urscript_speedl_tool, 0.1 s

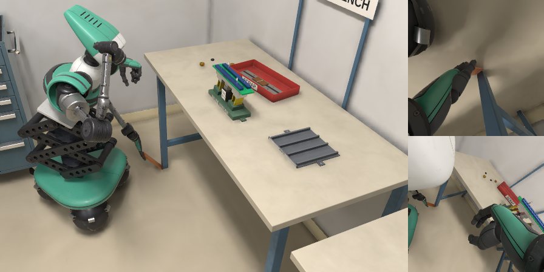R -304 788 1499, 1 100 0, 64 -1 77, 25, tips 15 27 125, 24 66 126, 6 66 126, -10 40 66, -21 39 60. L -319 1544 2033, 87 35 34, 32 -94 14, 29, tips 56 -104 74, 26 -144 97, 5 -153 102, -17 -145 97, -40 -123 85. Base. Camera 1750, 1 58 81, 100 -2 0

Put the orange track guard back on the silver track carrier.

speedl(in_tool([0.000, 0.000, 0.000, 0.00, 0.00, 0.00]), a=5) # right
rq_move(189) # right
set_thumb([0.000, 0.000, 0.000]) # right
set_index([0.000, 0.000, 0.000]) # right
set_middle([0.000, 0.000, 0.000]) # right
set_ring([0.000, 0.000, 0.000]) # right
set_little([0.000, 0.000, 0.000]) # right
speedl(in_tool([0.002, -0.044, -0.012, 0.13, 0.01, 0.02]), a=5) # left
rq_move(178) # left
set_thumb([0.000, 0.000, 0.000]) # left
set_index([0.000, 0.000, 0.000]) # left
set_middle([0.000, 0.000, 0.000]) # left
set_ring([0.000, 0.000, 0.000]) # left
set_little([0.000, 0.000, 0.000]) # left
set_base([0.000, 0.000, 0.00])
